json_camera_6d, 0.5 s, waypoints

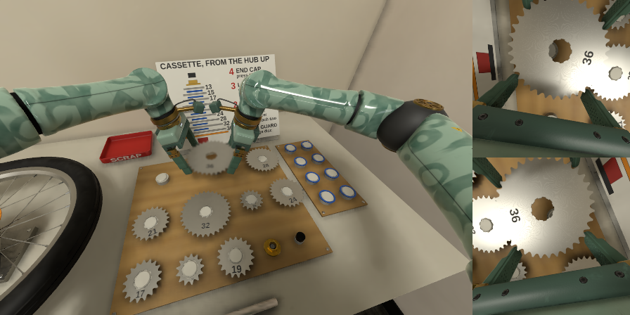R -15 -6 530, -31 70 65, -2 -69 73, 108. L -137 -5 528, 27 69 67, 2 69 -72, 108. Base. Head -14 43. Camera 442, 0 -73 -68
{"right": {"position": [-0.015, -0.006, 0.530], "rotation": [-0.951, -0.211, -0.227, -0.021, -0.687, 0.727], "gripper": 0.108}, "left": {"position": [-0.137, -0.005, 0.528], "rotation": [0.962, -0.207, -0.178, 0.016, 0.694, -0.720], "gripper": 0.108}, "base": [0.000, 0.000, 0.000], "head": [-0.248, 0.751]}

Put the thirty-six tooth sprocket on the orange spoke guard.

{"right": {"position": [-0.058, 0.001, 0.443], "rotation": [-0.938, -0.147, -0.316, -0.137, -0.678, 0.722], "gripper": 0.107}, "left": {"position": [-0.167, 0.011, 0.432], "rotation": [0.946, -0.305, -0.107, 0.137, 0.678, -0.722], "gripper": 0.106}, "base": [0.000, -0.001, 0.000], "head": [-0.248, 0.751]}
